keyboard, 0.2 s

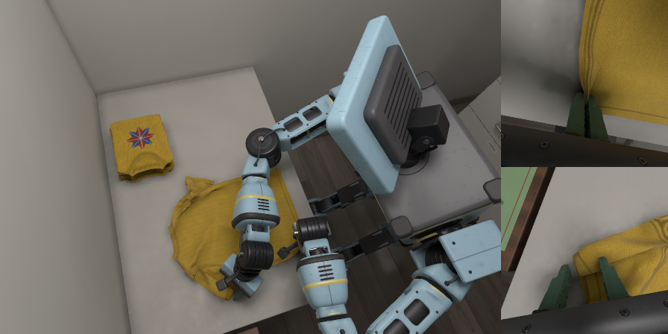R 27 1030 111, -28 91 -31, -76 -2 64, 40. L 255 1028 243, 13 99 4, -30 1 95, 3. Base. Camera 1053, 7 89 45, 100 -8 0

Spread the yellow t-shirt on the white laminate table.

R> f8 L> x3
